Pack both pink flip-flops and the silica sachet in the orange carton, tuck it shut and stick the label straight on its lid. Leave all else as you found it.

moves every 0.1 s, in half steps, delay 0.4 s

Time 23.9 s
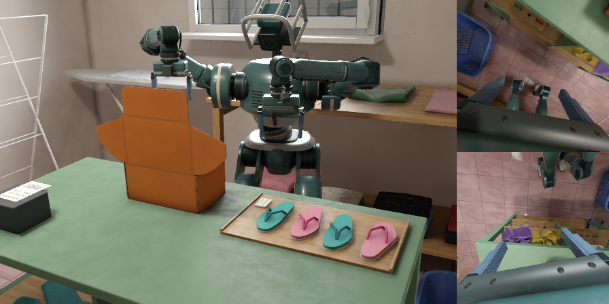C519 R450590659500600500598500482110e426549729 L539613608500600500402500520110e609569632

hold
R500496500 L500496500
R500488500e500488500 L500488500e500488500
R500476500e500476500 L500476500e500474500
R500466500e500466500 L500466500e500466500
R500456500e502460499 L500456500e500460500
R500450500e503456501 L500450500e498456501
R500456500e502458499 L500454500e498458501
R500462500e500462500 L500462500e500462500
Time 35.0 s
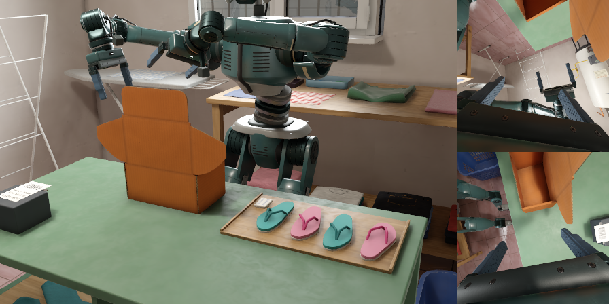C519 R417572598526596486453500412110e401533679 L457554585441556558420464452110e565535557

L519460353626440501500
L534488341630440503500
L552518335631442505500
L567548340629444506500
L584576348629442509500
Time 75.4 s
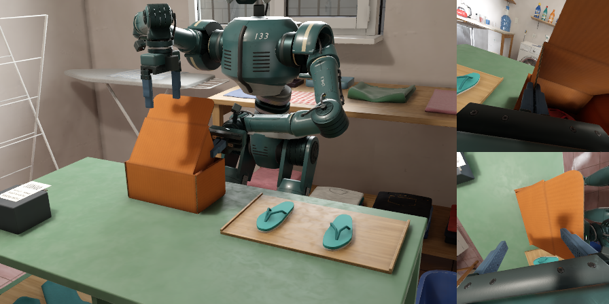C519 R455570559500600500550500587107e438527631 L485608559458514410409493541002e567586565

R512530535502500499500
R513526527505502497500
R514528522508500495500
R513532520512500493500
R511538521515500493500
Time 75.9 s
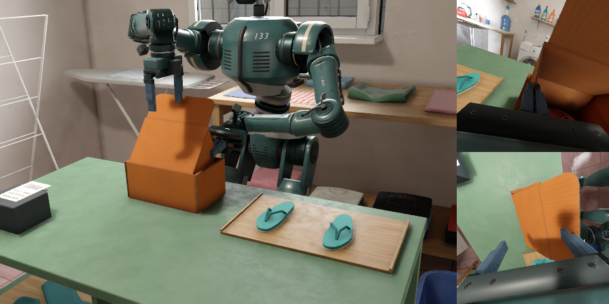C519 R456574564500600500549500587107e434528634 L485608559458514410409493541002e567586565

R509542518515500493500
R507542512515500493500
R505542508515498493500
R504542507512498493500
R502542503512500493500
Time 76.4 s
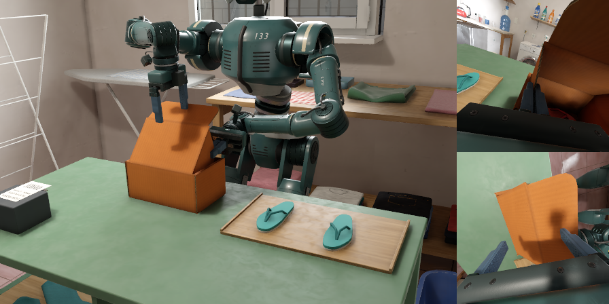C519 R460582569506599509550489586107e431532634 L485608560458514410409493542002e567586565

R499542498513500494500
R496540493513500494500
R494540490513498494500
R493536488511498495500
R493526488 L502502499499500498500
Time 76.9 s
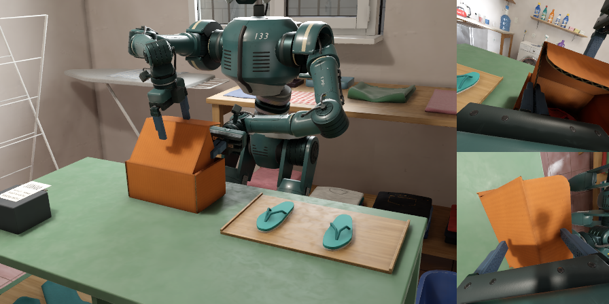C519 R460592571513597522548474584107e433539631 L485608560458514410409493541002e567587565

R495520492 L501504502497502499500
R497518495495500503500 L499504503497502499500
R498516497492500505500 L499504503497500499500
R499512498
L498502501500500500500
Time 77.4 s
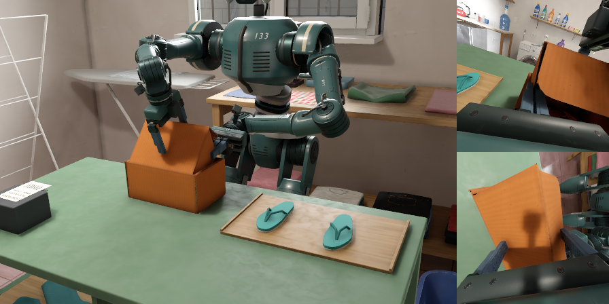C519 R459598569518593531546464581108e441546626 L485608559457515411409493542002e568586565

hold
hold
hold
L498500501501500497518
hold
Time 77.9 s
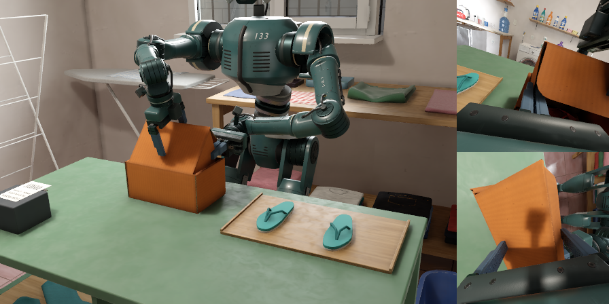C519 R459600568516595527547469582108e439546627 L485609560457512411410493542002e568587565

hold
L500500500500500500500
hold
hold
L502502503
L506500510
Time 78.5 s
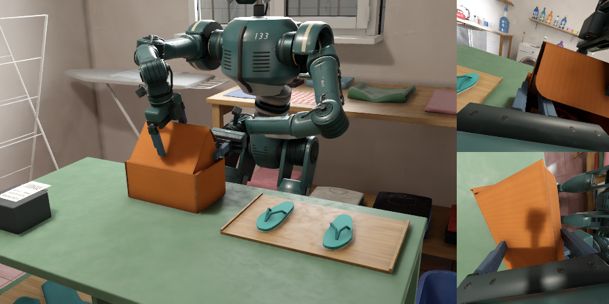C519 R459601568515595527547469582108e439546627 L485609560457512410410493542020e568587565

R499508498497500502500 L512498523
R499510498492500503500 L516496533
R499512498489500505495 L517496539e504524514
R499514498488500507500 L518494540e508534521
R499514498486502509490 L516494537e508534521
R498518497486502509500 L512492530e506526517
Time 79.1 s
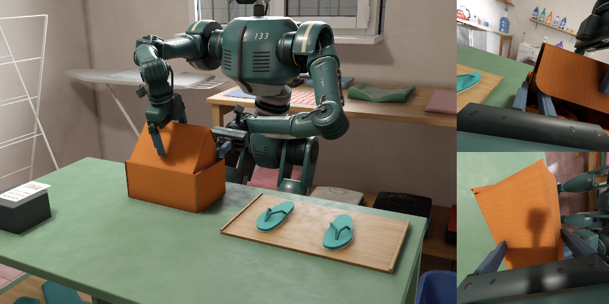C519 R459601568515596525547471583108e438546627 L487609564457512411410494543020e568588566

R495522496487502506493 L506490520e502516511
R494522494490502506500
R496518498495502503497
R496514498498502501500
hold
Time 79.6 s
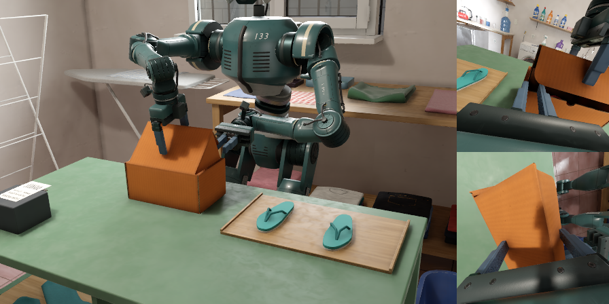C519 R460602569509598516548482586098e433544631 L491608573457513410410494542020e570595571

hold
hold
hold
R496512493498498501494
R495516492493494504500
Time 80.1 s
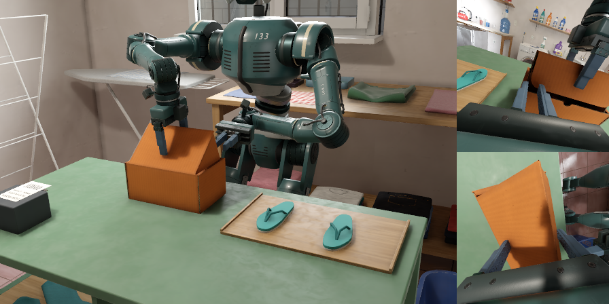C519 R459603568507599511549487586094e431544632 L491607573457512410410493542020e570596571

R497518495490494506500
R500518500487498506500
R501520502485500507500
R501520502484500508500 L500500500
R501518502484498508500
R500516504489498505500
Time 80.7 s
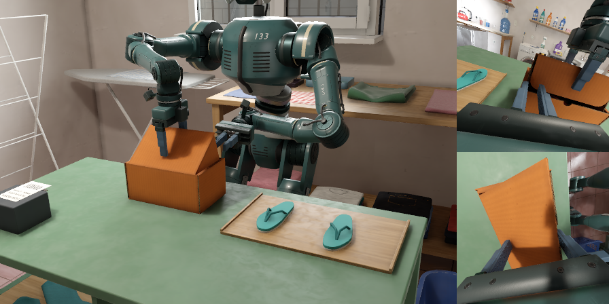C519 R459605567502600505547495588089e430544633 L491607573457512410410493542020e570596571

R505510511502500499500
R510506520513500494520
R509508518
R504514510
R502518506
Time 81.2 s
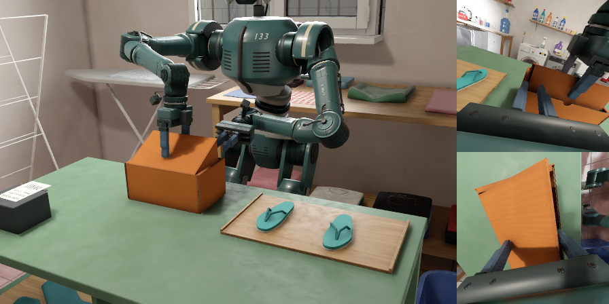C519 R459609568495599491547510588090e425543637 L491607573457512410410493542020e570596571

R500522504
R500524504
R499520503
R500516500503500498500
R499514498
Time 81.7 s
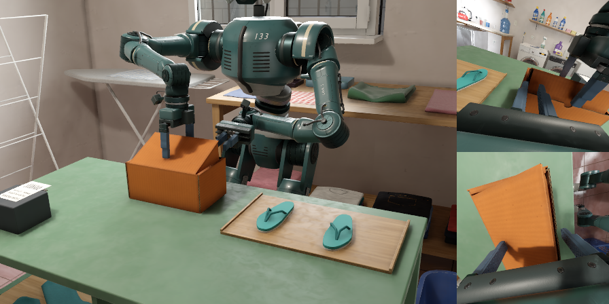C519 R461610571497600495547506588109e424543637 L492607573457512410410493542020e570596571

R499512498
R499512498
hold
hold
hold
